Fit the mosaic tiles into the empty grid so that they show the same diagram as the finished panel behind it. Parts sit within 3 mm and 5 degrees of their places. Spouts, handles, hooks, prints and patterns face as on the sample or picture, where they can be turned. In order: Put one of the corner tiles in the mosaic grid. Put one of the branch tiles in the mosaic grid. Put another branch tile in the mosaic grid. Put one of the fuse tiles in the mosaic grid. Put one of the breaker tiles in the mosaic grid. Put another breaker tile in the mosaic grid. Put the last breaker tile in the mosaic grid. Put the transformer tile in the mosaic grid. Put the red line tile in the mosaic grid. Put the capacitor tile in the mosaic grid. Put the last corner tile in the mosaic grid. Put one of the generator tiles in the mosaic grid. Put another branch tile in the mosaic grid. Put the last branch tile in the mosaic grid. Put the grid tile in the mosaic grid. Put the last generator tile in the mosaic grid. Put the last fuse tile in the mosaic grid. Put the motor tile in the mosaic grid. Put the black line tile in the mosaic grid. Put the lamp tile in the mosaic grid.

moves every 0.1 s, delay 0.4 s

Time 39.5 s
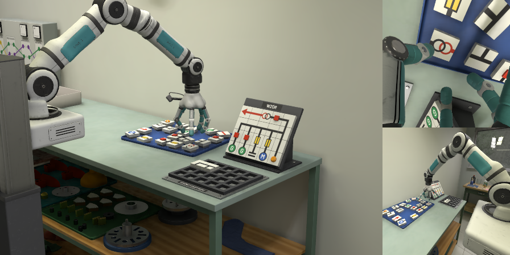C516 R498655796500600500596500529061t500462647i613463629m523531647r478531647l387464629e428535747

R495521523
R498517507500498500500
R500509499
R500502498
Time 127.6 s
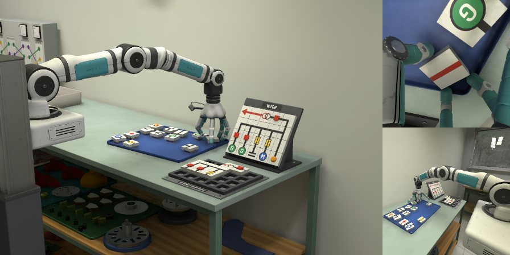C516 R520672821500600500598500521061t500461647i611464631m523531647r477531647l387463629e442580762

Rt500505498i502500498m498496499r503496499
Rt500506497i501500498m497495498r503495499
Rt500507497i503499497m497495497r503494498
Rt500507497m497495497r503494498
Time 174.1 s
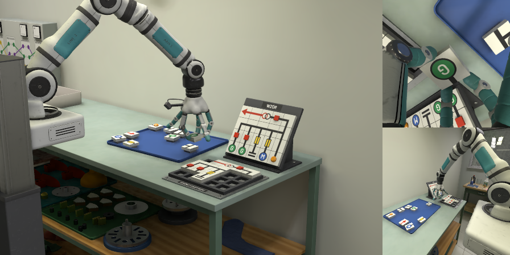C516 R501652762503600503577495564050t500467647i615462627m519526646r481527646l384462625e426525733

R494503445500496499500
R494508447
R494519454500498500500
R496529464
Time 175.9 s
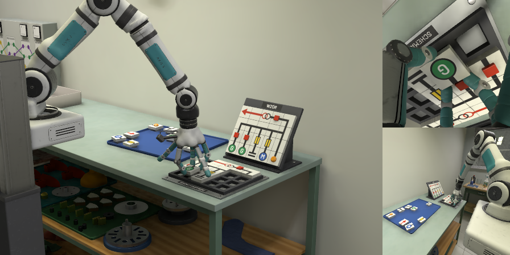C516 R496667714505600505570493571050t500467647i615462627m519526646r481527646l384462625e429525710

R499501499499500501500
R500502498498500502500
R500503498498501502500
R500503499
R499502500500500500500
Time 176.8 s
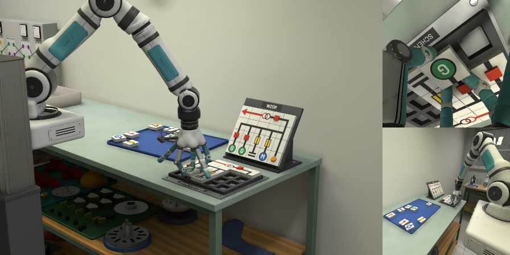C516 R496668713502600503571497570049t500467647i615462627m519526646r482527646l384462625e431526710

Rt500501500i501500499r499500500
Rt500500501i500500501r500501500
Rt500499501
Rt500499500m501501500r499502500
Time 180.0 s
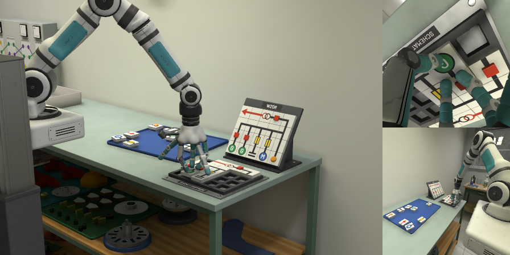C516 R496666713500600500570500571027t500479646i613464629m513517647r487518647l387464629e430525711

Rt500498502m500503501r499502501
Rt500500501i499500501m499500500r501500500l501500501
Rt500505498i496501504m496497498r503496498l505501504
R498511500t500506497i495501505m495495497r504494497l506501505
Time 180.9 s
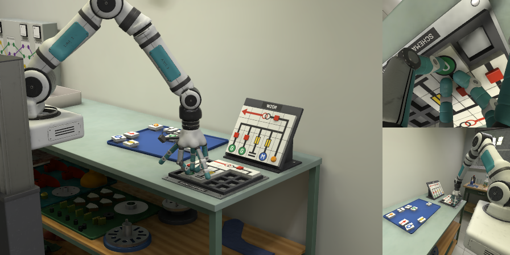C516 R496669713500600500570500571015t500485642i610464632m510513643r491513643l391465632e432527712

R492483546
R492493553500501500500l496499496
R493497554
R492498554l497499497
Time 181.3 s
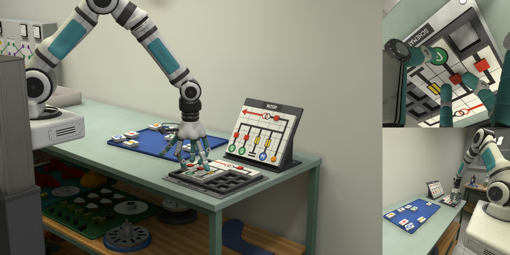C516 R496660717500600500570500571052t500465646i610465632m520527646r480527646l391464632e427522713

R492499553501501500500
R492499553
R492499553501501500500
R492500553
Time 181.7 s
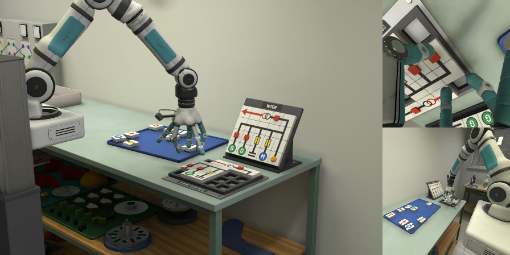C516 R493656739500600499571500570060t500462646i610465632m522531647r477531646l390464632e423520722

R492500553
R492500553501501500500
R493499553
R493499552
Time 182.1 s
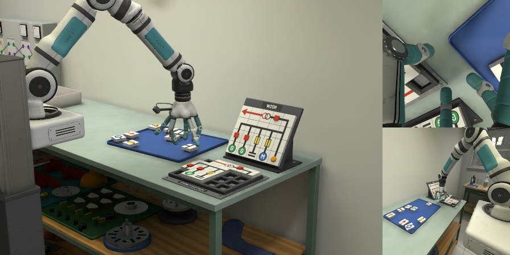C516 R489655763500600499572500569060t500462646i610465632m522531647r477531646l389464631e422522733

R492499553501501500500
R492499553
R493499552500501500500
R493499552
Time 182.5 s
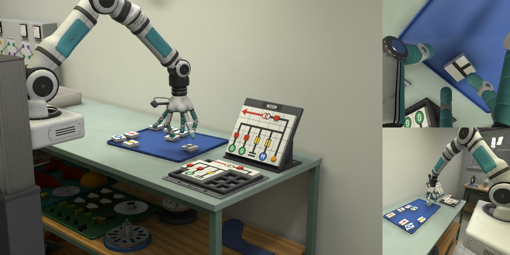C516 R486656786500600499573500568060t500462646i610465632m522531647r477531646l389464631e421527743

R492500553501501500500
R492500552
R493499552501501500500
R493500552
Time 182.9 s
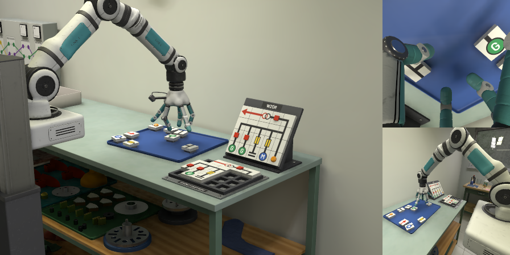C516 R483656810500600499574500567060t500462646i610465632m522531647r477531646l389464630e421533755

R493504551
R493513547
R494520540501501500500
R497521523
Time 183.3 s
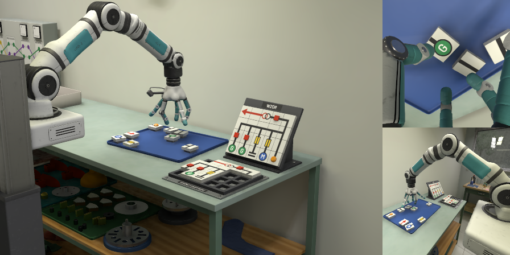C516 R479656834500600499575500566060t500462646i610465632m522531647r477531646l389464630e420544766

R499517507
R501509498
hold
R500499498
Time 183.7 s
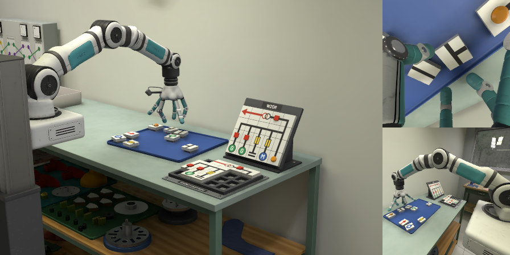C516 R476661855500600499575501566060t500462646i610465632m522531647r477531646l389464630e420562777

hold
hold
hold
R500499497
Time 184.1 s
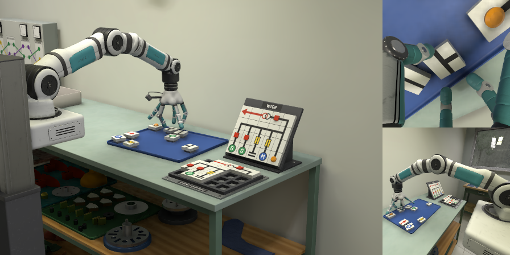C516 R476666857500600500576500565060t500462646i610465632m522531647r477531646l389464630e421567779

R501499497
hold
hold
hold
R499503498
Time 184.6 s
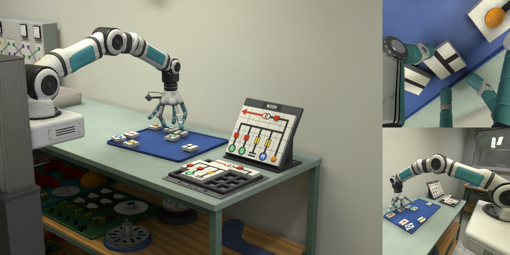C516 R476666856500600500576500565060t500462646i610465632m522531647r477531646l389464630e421566779

R499508498
R500511498
R500510499
R500506498
R500503498
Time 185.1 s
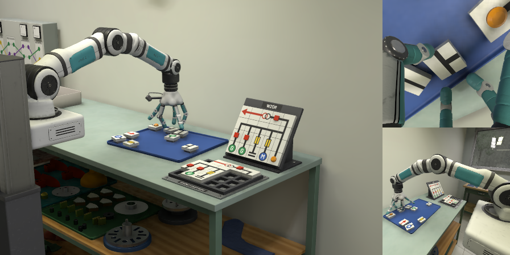C516 R476667856500600500576500565060t500462646i610465632m522531647r477531646l389464630e421566779

R500501498
hold
hold
hold
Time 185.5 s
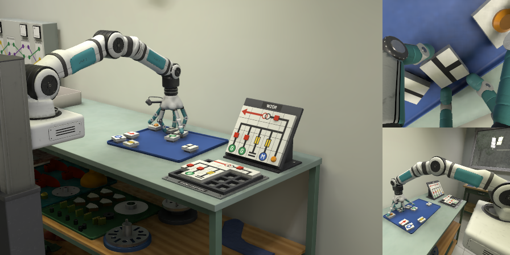C516 R476671856500600500576500565060t500462646i610465632m522531647r477531646l389464630e421569779

Rt500505500i506498494m497495499r503496500l495498494
hold
Rm497496500
Rt500502500i505498494r502498500l494498494
Rt500504500i505498495m498497500r503497500
Rt500505501m498496500r504495500
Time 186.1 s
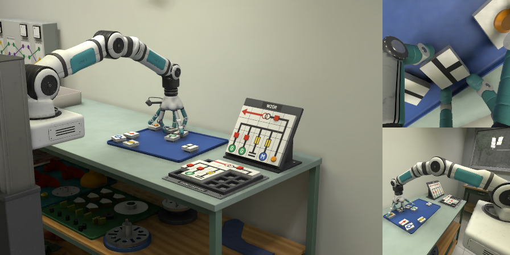C516 R476672856500600500576500565058t500463646i610464631m522530647r478530646l388464630e421569779

Rt500506500i504499495m497495499r504494499l498500498
Rt500507498i502499497m497495498r504493498
Rt500507497i502499497m497494497r503493497
Rt500507495i504499496m497494496r502493496l501500500
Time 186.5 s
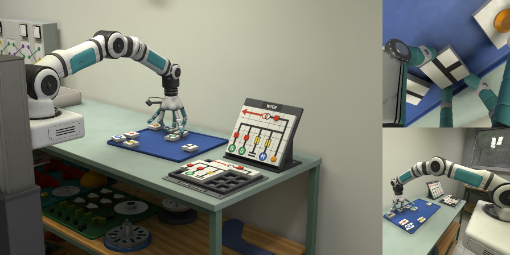C516 R476672856500600500576500565052t500466647i614463628m520527647r480528647l384462626e421569779

hold
hold
R500490499
R500480498500499500500
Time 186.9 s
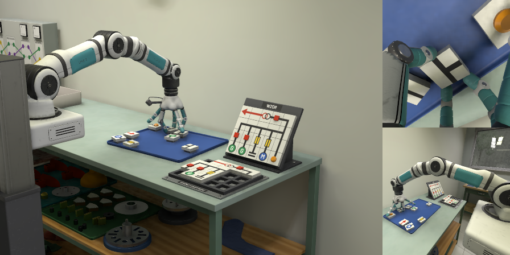C516 R476672856500600500576500565049t500467648i614463628m519527647r481527647l382462624e421569779

R502467492500498500500
R506459483500497500500
R511462469500494500500
R515474457500490500500
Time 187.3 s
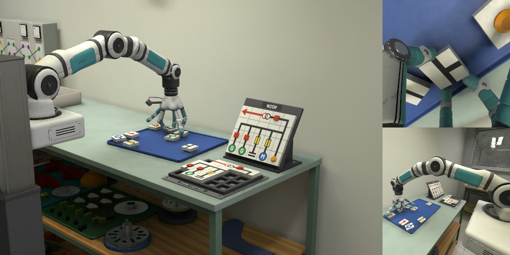C516 R476671856500600500576500565049t500466646i619462623m518526645r481526646l387463629e421569779

R518486450500487501500
R519493449501484501500
R519498448501482501500
R518499448500482500500
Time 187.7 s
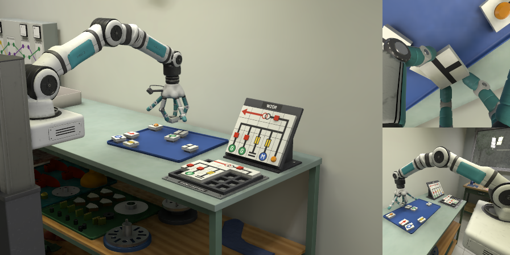C516 R479656849500600500572500570049t500466646i619462623m518526645r481526646l387463629e421555774

R518499448500482500500
R519498448500482500500
R519499447500481500500
R519499448500481500500
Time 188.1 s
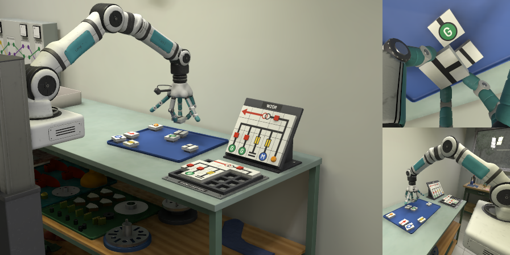C516 R487652828499600501554499584049t500466646i619462623m518526645r481526646l387463629e424543762

R519499448501482500500
R519498448501482500500
R518499448500482500500
R518499449500482500500
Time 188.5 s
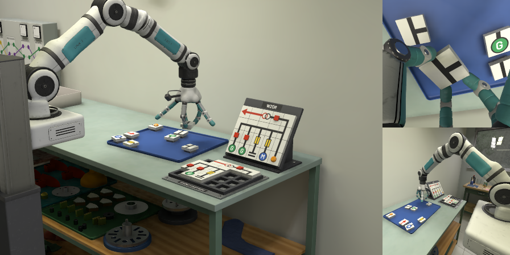C516 R495652805499600502528499596049t500466646i619462623m518526645r481526646l387463629e427536752

R518499449501481500500
R518499448501481500500
R518499448500482500500
R518499449500482500500
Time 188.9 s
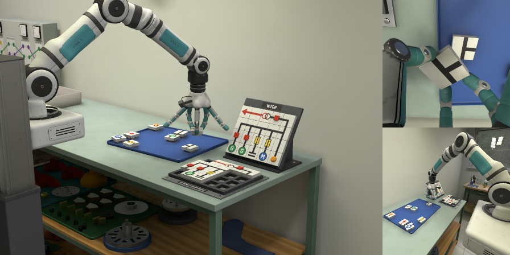C516 R504652783498600503501497600049t500466646i619462623m518526645r481526646l387463629e430533741

R518499449501481500500
R518499448501482499500
R519499448501482499500
R518500449501482500500
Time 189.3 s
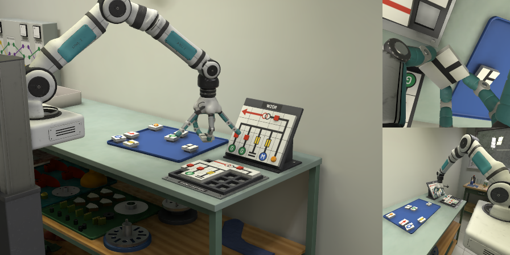C516 R512652761497600504473496596049t500466646i619462623m518526645r481526646l387463629e434533731

R518503450501484500500
R517508451501486499500
R514520458500490499500
R511529468500493499500
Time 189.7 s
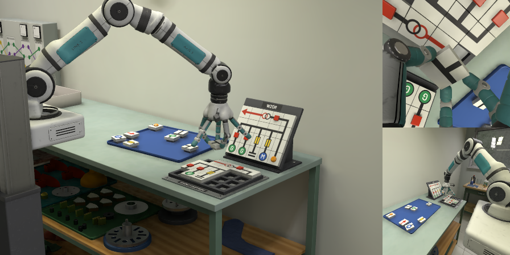C516 R521652738496600504448494585049t500466646i619462623m518526645r481526646l387463629e438535721

R506528482
R501520494
R498509500
hold
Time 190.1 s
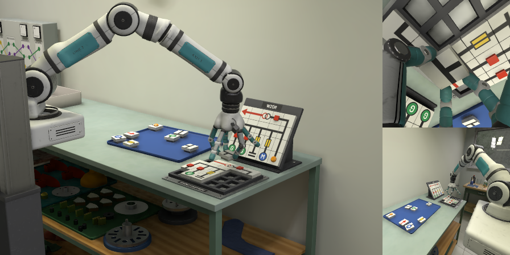C516 R529657718495600505431493572049t500466646i619462623m518526645r481526646l387463629e444542712

hold
hold
hold
hold
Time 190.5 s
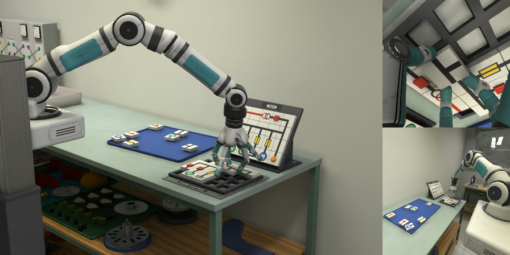C516 R530667713495600505429493570049t500466646i619462623m518526645r481526646l387463629e448548710

R498499501
R498498502
hold
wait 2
R498501500500500499500
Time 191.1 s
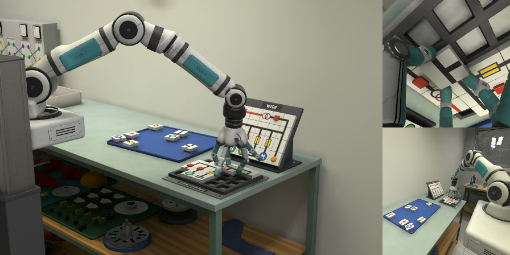C516 R530667713495600505429493570049t500466646i619462623m518526645r481526646l387463629e448547710

R497503500500499498500
R498504501
R498503501
R499502500
hold
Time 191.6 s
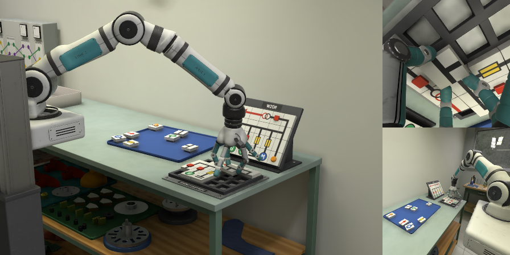C516 R530667713496600505429494570049t500466646i619462623m518526645r481526646l387463629e448547710

Rt500502501i498500502m501501502r500501501l494498494
Rt500503501m502501503r500502502
Ri499500501m501501502l496499496
Rt500502499i501500499m500500499r500499500l501500501
Rt500500498i502500498r500498498l504501504
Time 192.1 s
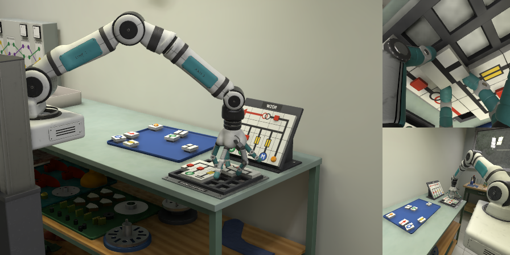C516 R530668714497600505428494569049t500466646i619462623m518526645r481526646l387463629e448548710

Rt500499498r500499498
Rt500499499m500500499r499500499l502501502
Rt500499500m501501500
Rt500497500m503503500r498502500l501500501
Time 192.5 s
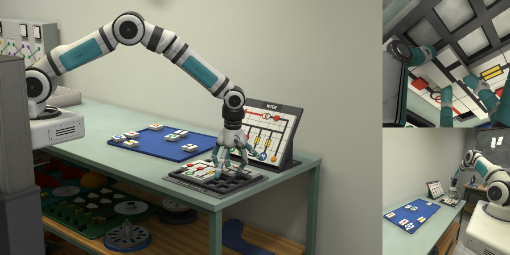C516 R530668714497600505428494570051t500466648i617462624m519527647r481528648l383462625e448547710

Rt500496500m504504500r497504500l501500501
Rt500497500m504505500r497504500
Rt500499500r497504500l499500500
Rm502503501
